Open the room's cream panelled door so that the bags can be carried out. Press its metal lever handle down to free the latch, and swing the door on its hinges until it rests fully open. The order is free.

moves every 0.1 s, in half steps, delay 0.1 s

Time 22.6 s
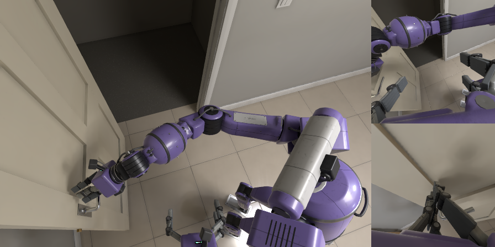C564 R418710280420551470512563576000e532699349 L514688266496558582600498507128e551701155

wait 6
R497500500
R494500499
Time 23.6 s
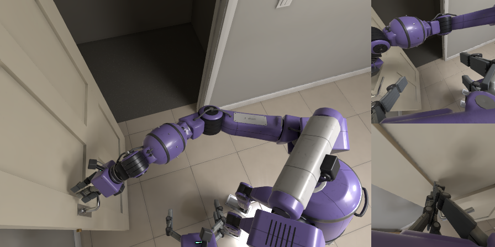C564 R418711280420551470512563576000e532699348 L514688266496558582600498507128e551701155

R489500495
R489498498
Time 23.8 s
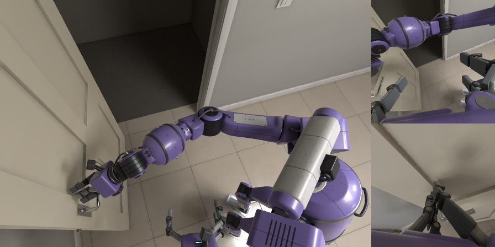C564 R416711279419551470511563577000e532698347 L514688266496558582600498507128e551701155

R489500498
R489500498
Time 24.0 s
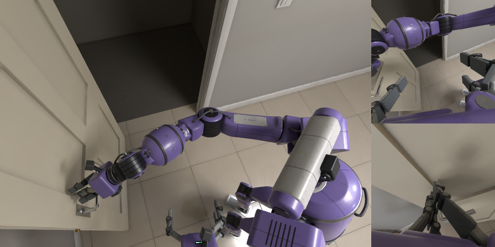C564 R415711279419551470511563577000e531698346 L514688266496558582600498507128e551701155

R490500497
R488500497
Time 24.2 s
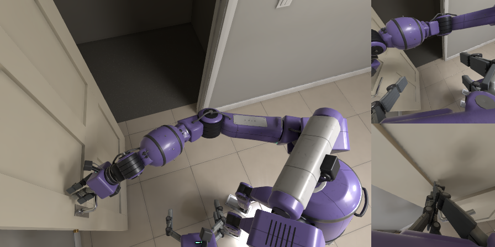C564 R414711279419551470511563577000e531697344 L514688266496558582600498507128e551701155

R500500500
hold
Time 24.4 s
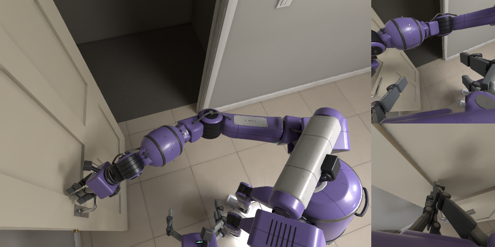C564 R414711279419551470512563577000e531697343 L514688266495558582600498507128e551701155

hold
hold
